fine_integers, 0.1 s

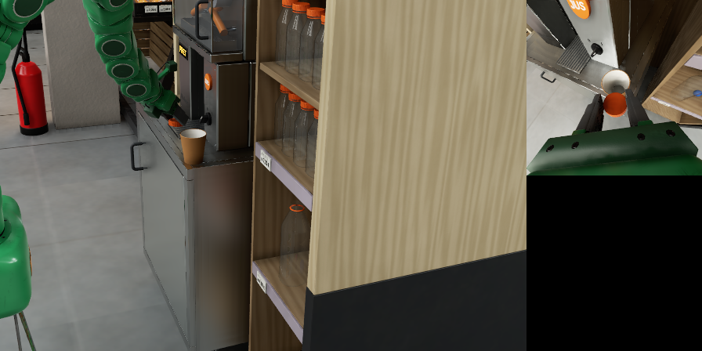R 599 435 432, 59 40 -70, 56 -83 0, 40. Camera 157 -1245 1052, 35 84 -42, 93 -37 3
59884,43469,43181,-25866,-8000,-10759,4005

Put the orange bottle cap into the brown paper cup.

60044,43603,43052,-25875,-8000,-10738,3516
